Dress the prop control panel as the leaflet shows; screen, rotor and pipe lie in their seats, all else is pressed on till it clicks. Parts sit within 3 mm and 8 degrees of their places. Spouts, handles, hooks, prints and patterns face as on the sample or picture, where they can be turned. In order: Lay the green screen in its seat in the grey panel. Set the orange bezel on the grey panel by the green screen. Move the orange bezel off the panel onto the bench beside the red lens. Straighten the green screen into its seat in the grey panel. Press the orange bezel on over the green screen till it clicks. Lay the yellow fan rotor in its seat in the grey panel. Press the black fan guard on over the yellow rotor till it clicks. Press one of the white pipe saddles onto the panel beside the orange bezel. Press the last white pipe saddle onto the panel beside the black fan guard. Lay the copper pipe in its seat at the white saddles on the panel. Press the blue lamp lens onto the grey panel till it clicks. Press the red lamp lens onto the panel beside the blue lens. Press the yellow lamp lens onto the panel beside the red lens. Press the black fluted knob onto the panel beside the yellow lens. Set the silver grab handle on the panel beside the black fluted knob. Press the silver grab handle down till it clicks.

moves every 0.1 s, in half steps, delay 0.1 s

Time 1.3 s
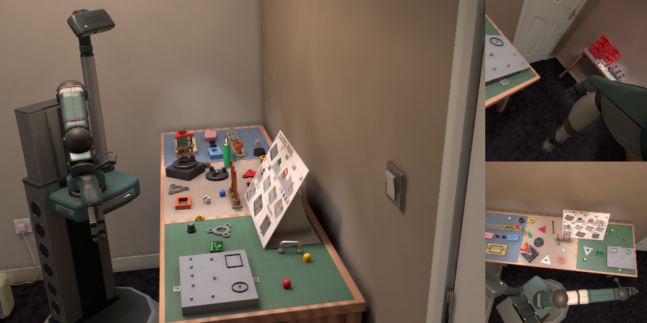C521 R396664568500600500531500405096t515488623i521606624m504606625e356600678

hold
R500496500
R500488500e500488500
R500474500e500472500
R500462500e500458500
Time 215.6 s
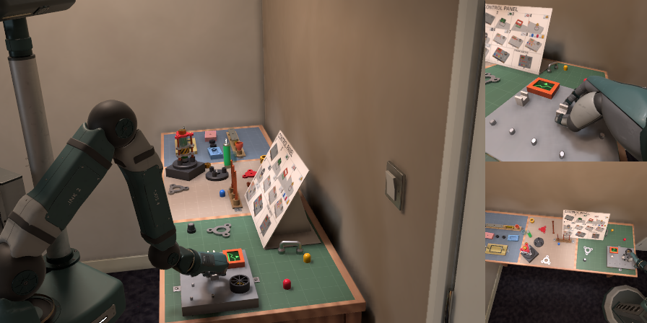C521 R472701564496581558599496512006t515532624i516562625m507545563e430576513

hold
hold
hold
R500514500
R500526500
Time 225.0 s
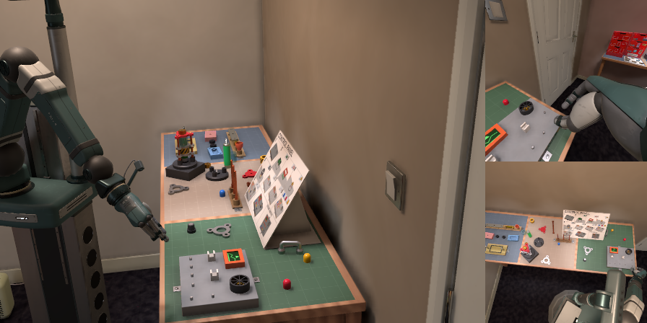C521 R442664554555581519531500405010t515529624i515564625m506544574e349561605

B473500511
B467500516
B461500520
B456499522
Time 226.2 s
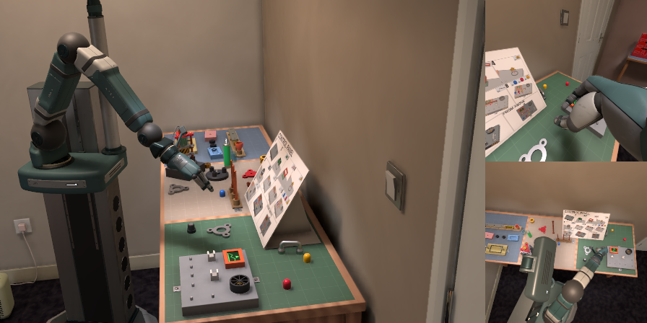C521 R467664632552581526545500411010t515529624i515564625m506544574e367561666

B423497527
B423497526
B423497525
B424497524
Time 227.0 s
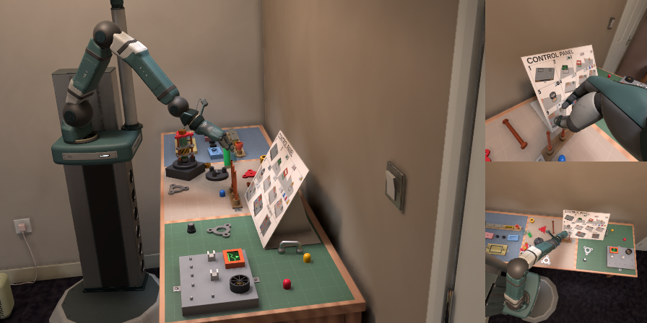C521 R481664716548581534558500418010t515529624i515564625m506544574e377561734

B436498522
B441498519
B445498517
B450499515
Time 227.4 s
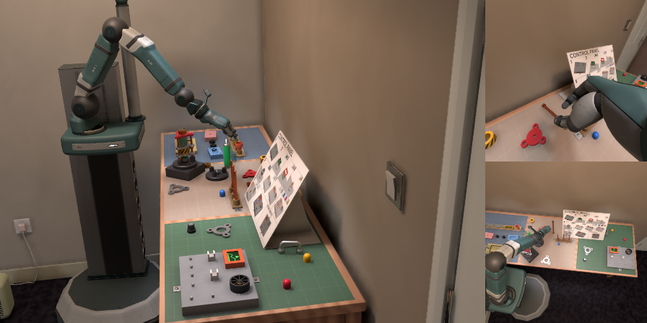C521 R482664752545581537563500422010t515529624i515564625m506544574e378561764

B456499513
B462499512
R500500498 B468499511
B474499507
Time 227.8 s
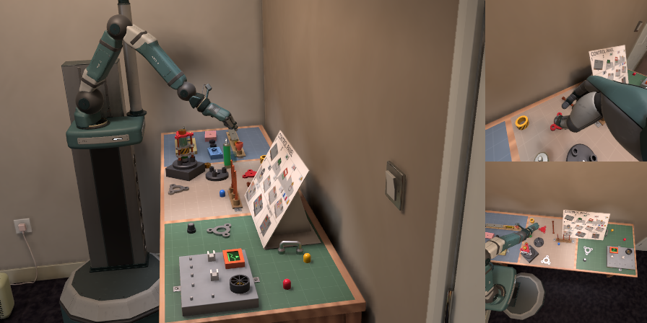C521 R482664776544581539566500425010t515529624i515564625m506544574e377561784

B481499505
B488499503
hold
hold
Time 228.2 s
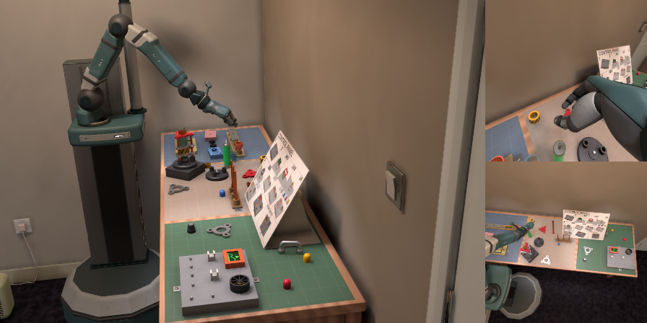C521 R482664784543581539567500426010t515529624i515564625m506544574e376561793

hold
hold
hold
hold
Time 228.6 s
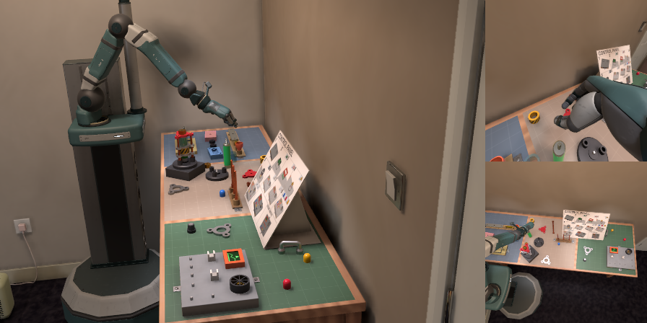C521 R482664784543581539567500426010t515529624i515564625m506544574e376561794

hold
hold
R510510484500504500500 B500500500
R523524465500506498500
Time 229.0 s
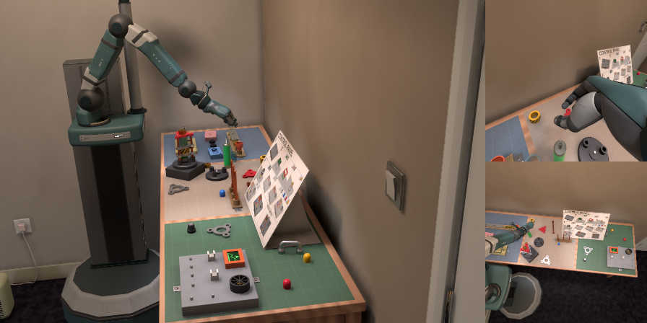C521 R482664784543581539567500426010t515529624i515564625m506544574e377561794

R535538443500510498500
R542546430502512499500
R542548422502514499500
R541550417501514496500
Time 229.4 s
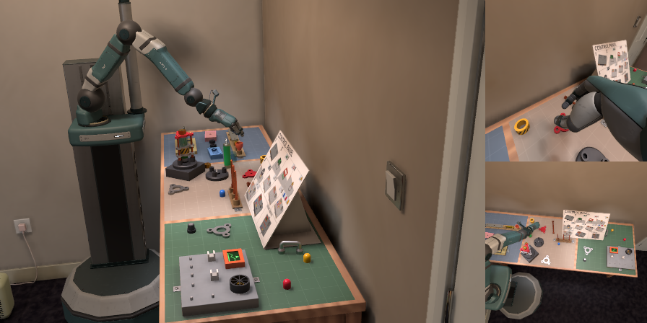C521 R490672773547580537562501421010t515529624i515564625m506544574e385567789

R538550413501514496500
R536550412501514496500
R532548411501514496500
R529548408501514496500
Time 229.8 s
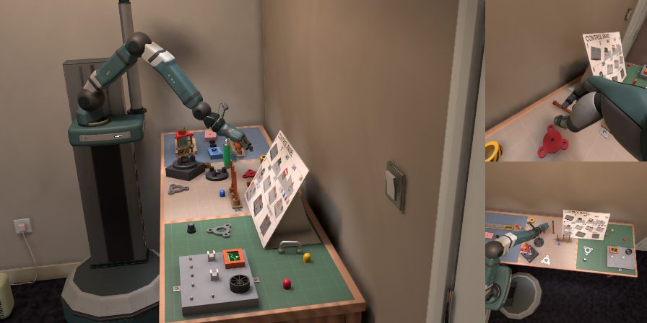C521 R498682756552579533554500416010t515529624i515564625m506544574e395577782

R526552412501514496500
R522554421500512498500
R513554446500508498500
R505546472
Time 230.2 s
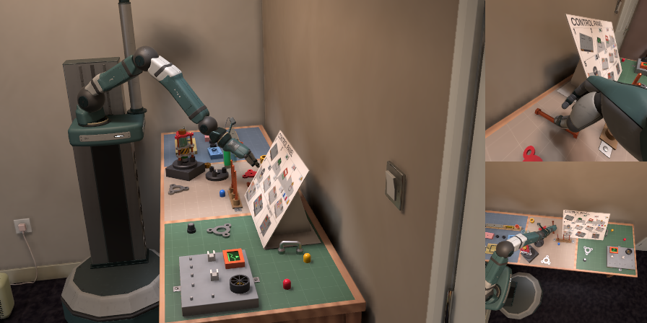C521 R504693739555578529546500411010t515529624i515564625m506544574e402590773

R499528489
hold
hold
R498500500
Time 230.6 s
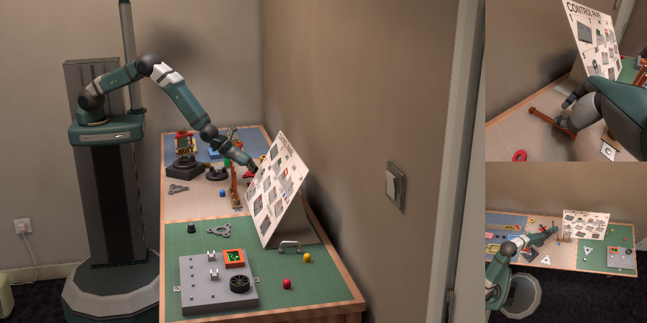C521 R505698737556578528545500411010t515529624i515564625m506544574e404595771

hold
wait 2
R515516508500498500500
R530532514500496500500
R535546515500496500500
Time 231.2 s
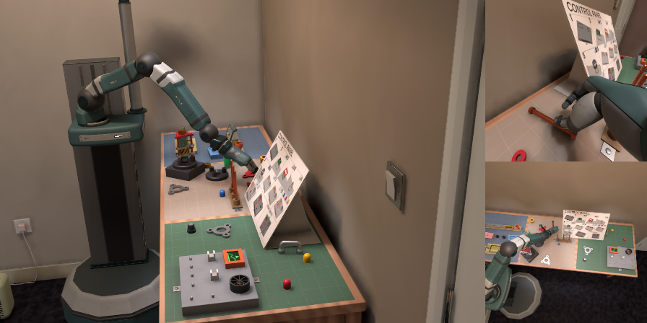C521 R505699738556578529546500411010t515529624i515564625m506544574e405597771

R528546511
R517542508500498500500
R507534504
R501520502
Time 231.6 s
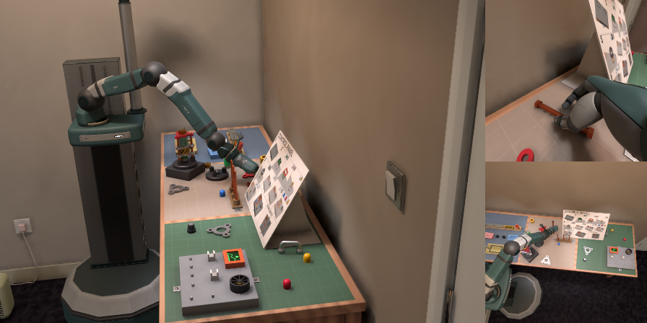C521 R511708740555578530548500412010t515529624i515564625m506544574e409606771

hold
R498504500
Rt499499500
Rt499505500i500496500
hold
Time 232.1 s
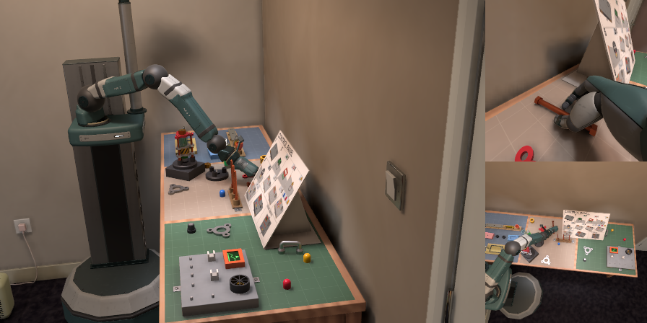C521 R511711741555578530548500412009t516530624i515564625m506544574e410608771

Ri500496500
Rt499505500i501495500
Rt499505500i501495500
Rt499505500i501495500
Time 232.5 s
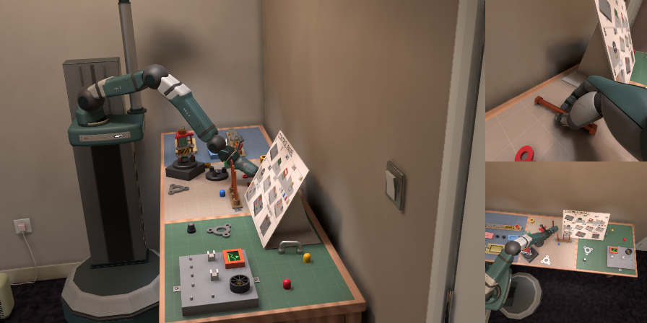C521 R511711741555578530548500412003t517534625i516559626m506543574e410608771

Rt499503499i500497499
Rt499507497i501494497m500500498
Rt499511496i501490496m500500497
Rm500500497
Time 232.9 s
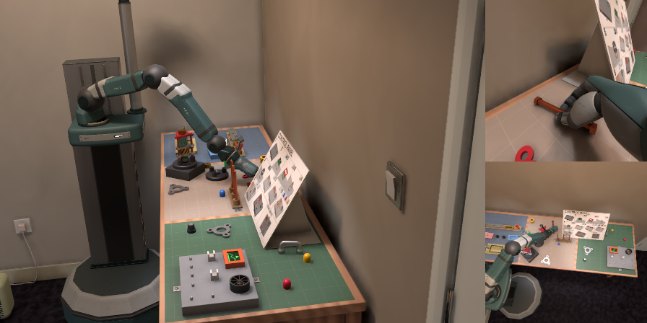C521 R511711741555578530548500412001t517535625i516558625m506544573e410608771

Rm500500497
Rm500500497
Rm500500497
Rm500500497
hold
R500502498m500500497
R500500498497496505500
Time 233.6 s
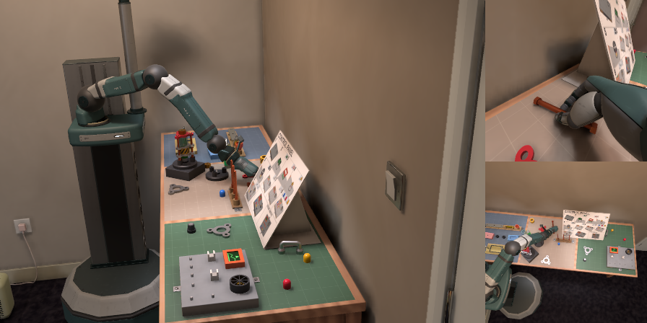C521 R511711741555578530548500412001t517535625i516557625m507544567e410608771

R502500499493490513500t499510497i501493498m500500497
R502500499489486518500t499509497m500500497
R502500500487484519500t499508497i501494498m500501498
R502500500487482519500i501493497
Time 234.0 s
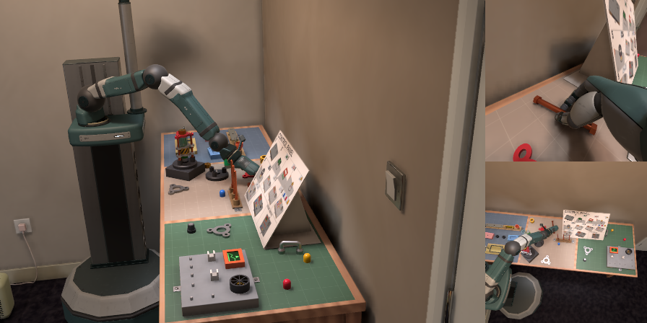C521 R512711741548583530553500415000t517536624i516558625m507544564e410608771

R504500501487480517500m500501499
R504500501487480517500
R504500501485480517500i501493498
R502500499486478515500
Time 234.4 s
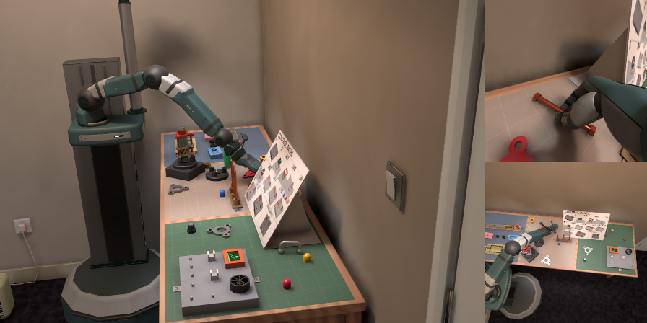C521 R512711741533591527564500423001t517536624i516558625m507545563e410609772

R502500500486478515500
R504500501486478513500
R504500501485478513500
R502500500485476511500
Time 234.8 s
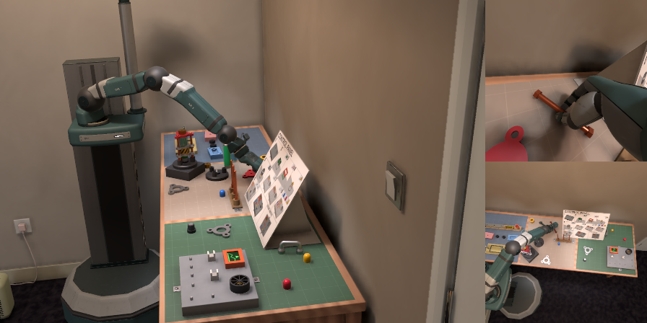C521 R512711741519596521575500434001t516536624i516558625m507545563e411610772

R502500500485476511500t500506498i501493498
R501500502485476511500t500505499i501494499m500499501
R503500503485476511500t500504499i501495499m500499502
R503500503485476509500i501496499m500499503
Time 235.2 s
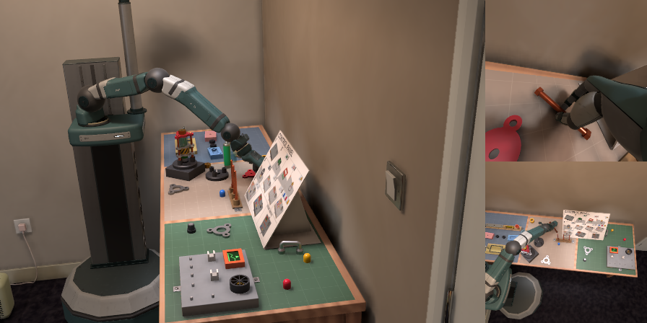C521 R512711741508599513585500447001t516536624i516558625m507545563e411612772

R501502502485476509500i501495499
R501502502484476506500i500496499m500500502
R501502504484476506500i500495499
R501502504484476506500t500506499i501494498
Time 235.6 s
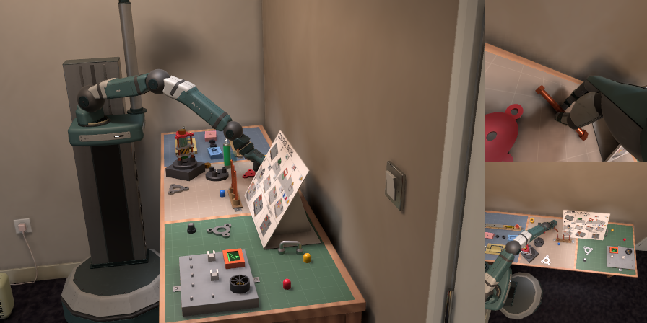C521 R512710741501600503593500462001t517535624i516558626m507544565e412613773

R499502504484476506500
R499502504483476504500t500508498i501493497m500500499
R499502504483476504500i501492497m500501498
R500504502483476502500
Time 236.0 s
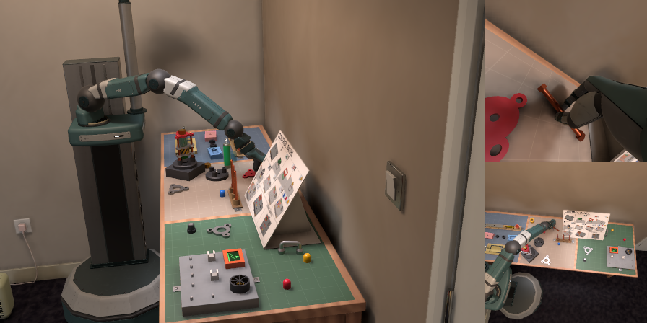C521 R512710741498600491598500479001t517535625i516558625m507544566e412613774

R500504502483476502500m500501498
R500504502483476502500
R500504502481478502500
R498504501482478500500
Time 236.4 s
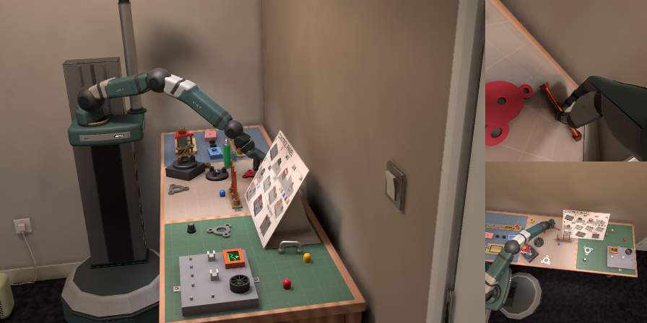C521 R512710742499598478600500496001t517536624i516558625m507545564e412612775

R498504501482478500500
R498504501482480498500
R498504501486484499500
R498504500492492498500
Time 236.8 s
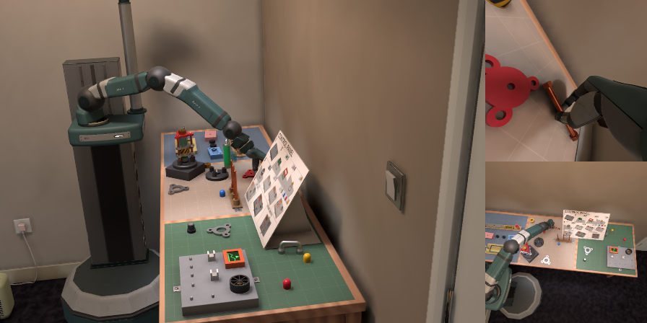C521 R512710742504594466599500511001t517536624i516558625m507545563e412611776

hold
R500504498
R500504498500500500500
R500500500t499509497i501491497
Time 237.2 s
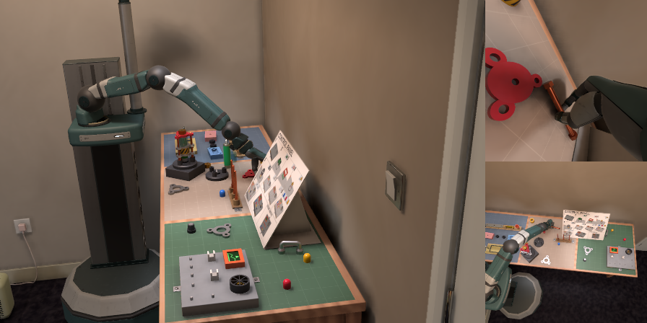C521 R512710742506593463599500515001t517536624i516558625m507545563e412610776

R500480500t500514495i502486495
R500454500t500512496i502487496
R496420507t500507498i501492498m500500499
R491406520502500500500t500506498i501493498
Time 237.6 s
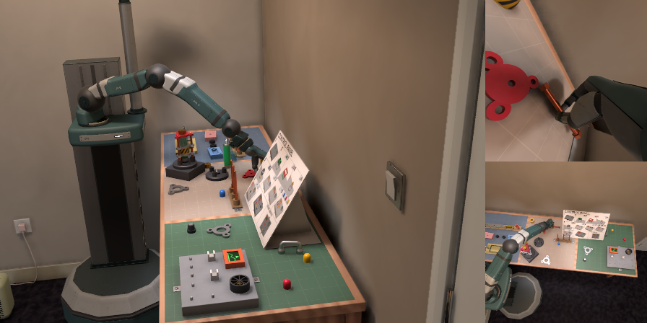C521 R512706742505593463599500515000t516536624i516558625m507545563e411607776

R484406541504500501500i501492497
R477418560506500499500i501493497
R469426575508500500500t501509497i501492497
R466432580510500500500t501511497i501491497
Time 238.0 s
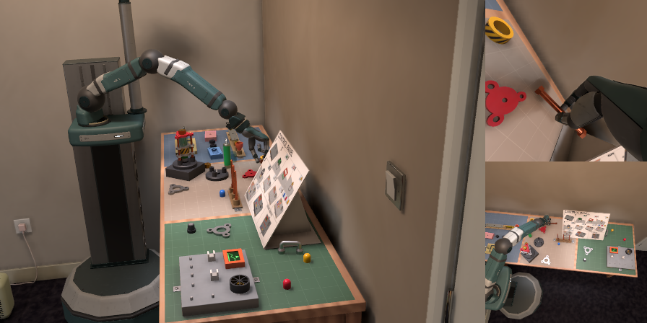C521 R509688749506594465599499515001t516535624i516558625m507545563e405592781

R461436581510500502500t502512496i502489496
R460438579510500502500t502513496i502488496
R458438578510500502500t502514495i502486495
R459440574510500502500t502515495i503485495
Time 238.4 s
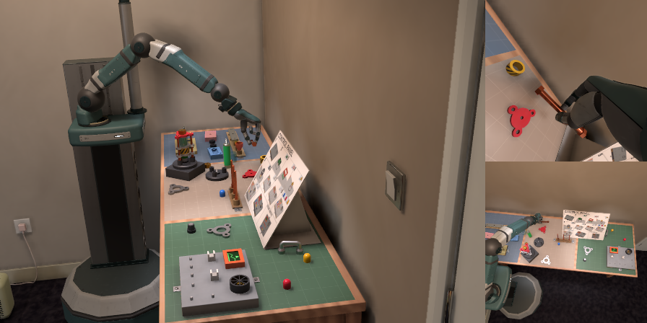C521 R501675766506596472599499515001t516536624i516558625m507545563e397578788

R466450562508500502500
R475462543506500501500
R486480523
R496492509t502510497i500490496
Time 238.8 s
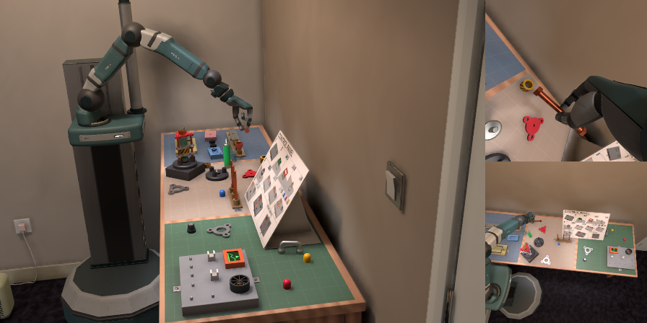C521 R494665778505597477599498516000t516536624i517557625m507545563e388569793

R500500502501500502500t501506498i499494497
Rt502506498i500494498
Rm500500501
hold
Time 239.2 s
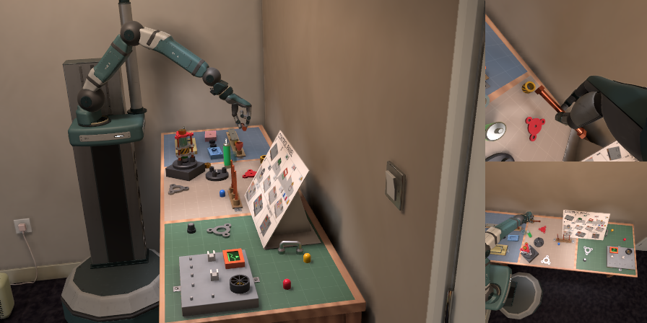C521 R493664779504597477599499515001t516535624i516558625m507545563e387568794

hold
B502500498
B509500494
B519500487
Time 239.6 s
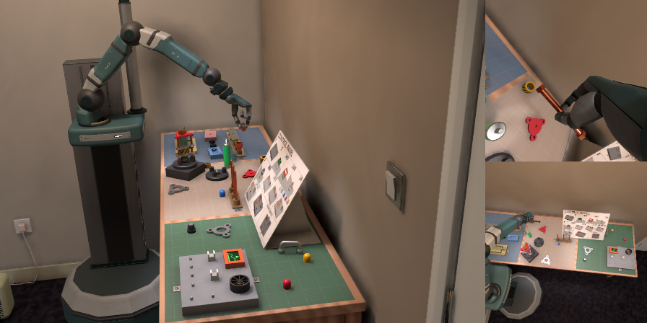C521 R493664779504597477599499515001t517536624i516558625m507545563e387568793

B530499480
B539499473
B548499468
B555498463
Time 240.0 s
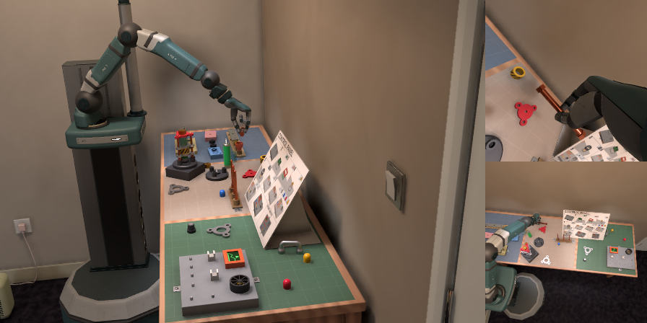C521 R492664759503597477600499510001t517536624i516558625m507545563e387568779

R499500498 B561498457
R499500496500502498500 B566497454
B570497452
B573497450
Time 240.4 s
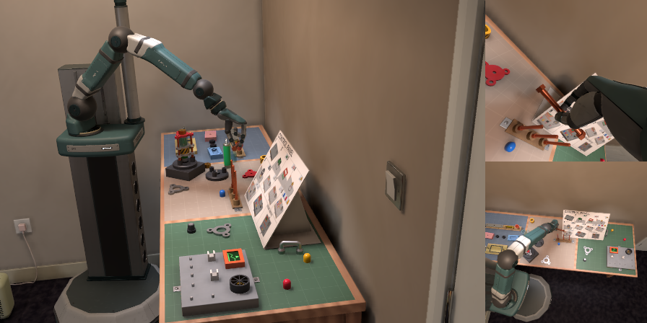C521 R486664717500597477600499498001t517536624i516558625m507545563e384568749

B573497451
R498498501 B572497450
B569497452
B565497455
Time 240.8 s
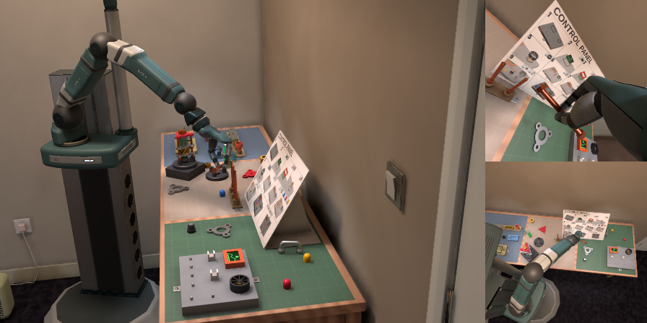C521 R472664666497597477599499483001t517536624i516558625m507545563e376568712

B560497459
B553498464
B544498471
R501498504 B535499477
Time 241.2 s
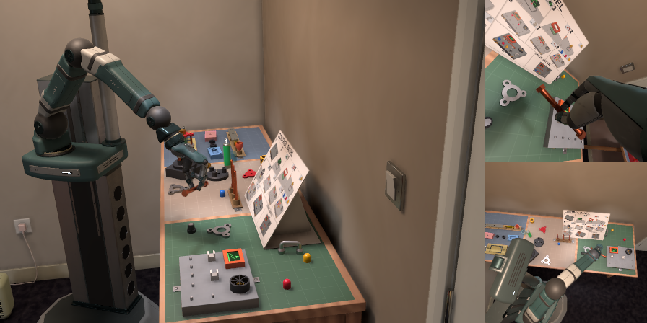C521 R454664624495597478596499471001t517536624i516558625m507545563e365568683

B525499483
R501500504 B516499491
B507499496
B507499503
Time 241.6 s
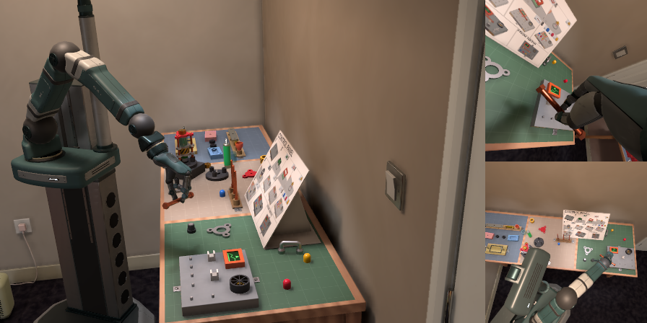C521 R445664607494597478594499466001t517536624i516558625m507545563e358568670

B514500510
B526500519
B536500527
R500500500 B545501534
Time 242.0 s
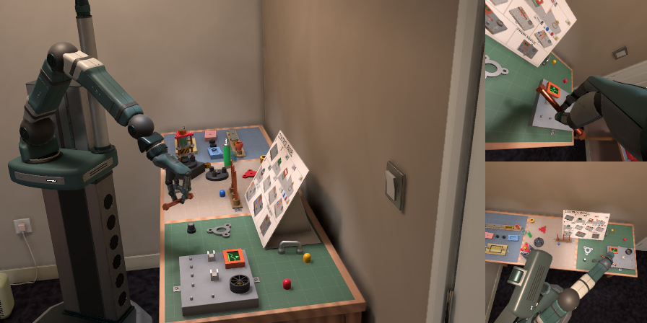C521 R446664605494597478595499469001t517536624i516558625m507545563e357568666

R502498500500498500500 B553502542
B560502547
R500500498 B565503549
B569503552
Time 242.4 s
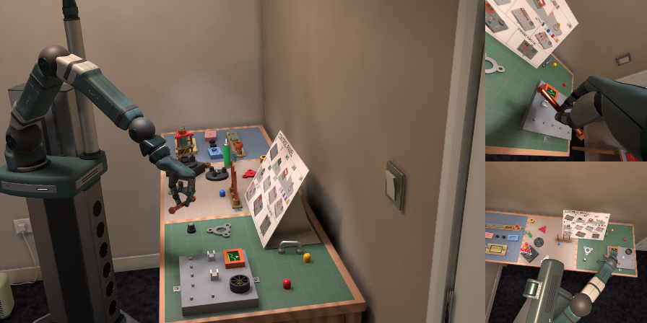C521 R450664599496597477598499479001t517536624i516558625m507545563e356568650

R500500502 B571504554
B572504554
B572504554
B570504550
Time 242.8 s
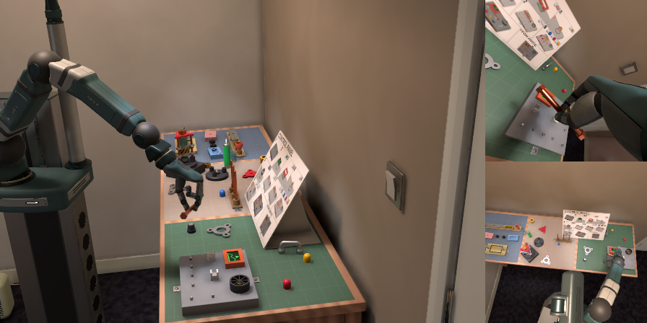C521 R457664592500597477600499494001t517536624i516558625m507545563e357568628

B567504548
B562503544
Rt500506499 B556503538
B549502533
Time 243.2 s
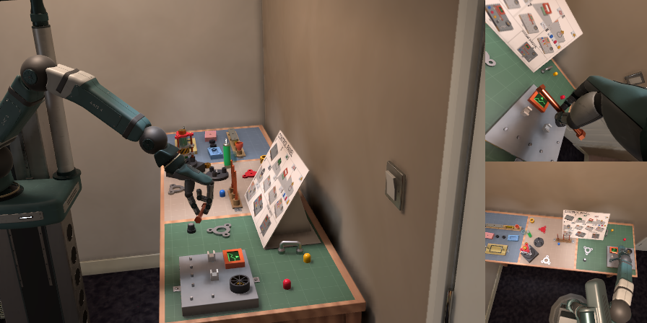C521 R465664586503597477600499508001t517536624i516558625m507545563e360568608

B540502527
B531502520
R500498502500500500500 B520501514
R498498500 B510501505
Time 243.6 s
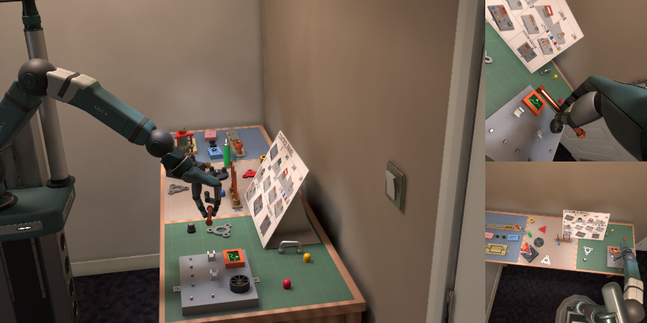C521 R470664582505597478599499517001t517535625i516558625m507545563e364568595

hold
hold
R500500500
hold
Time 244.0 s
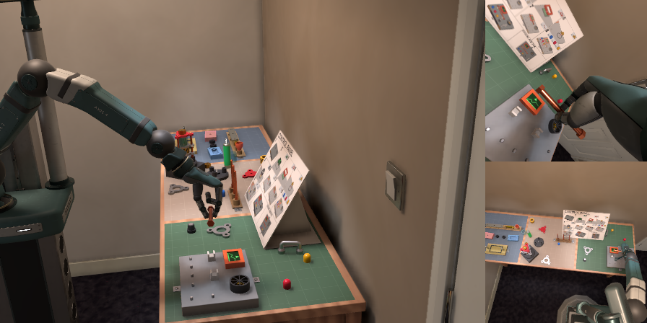C521 R471664581505597478599499517001t517535625i516558625m507545563e364568593

hold
hold
R497526497502504500500 B500500500
R495554495504506499500
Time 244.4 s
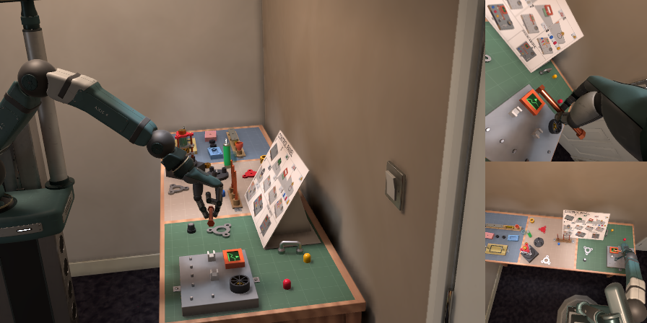C521 R471664581505597478599499517001t517535625i516558625m507545563e364568593

R493584494506510499500
R494596492509512498500
R491590494508512500500
R493568494506508499500
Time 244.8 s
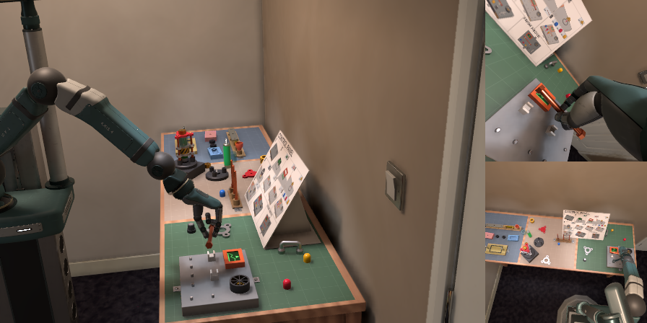C521 R469682580504598482600498510001t517535625i516558625m507545563e370573592

R497536497t501507497i501492497
Rt501506498i501493498
hold
hold
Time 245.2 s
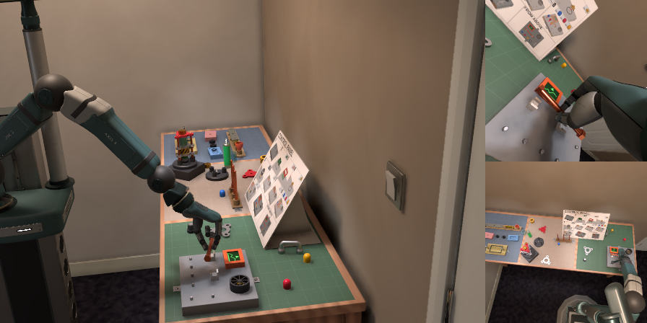C521 R469688579504599484600498507001t517535624i516558625m507545563e374577591

hold
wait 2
B503500502
B514500508
B529500517
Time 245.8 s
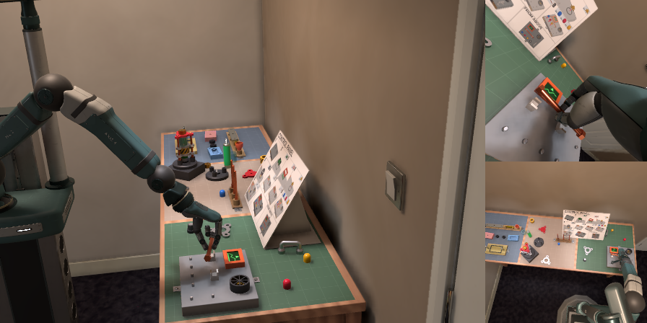C521 R469688579504599484600498507001t517535624i516558625m507545563e374577591

B543501524
R501502496 B554501530
R500500502 B560502534
B562502535
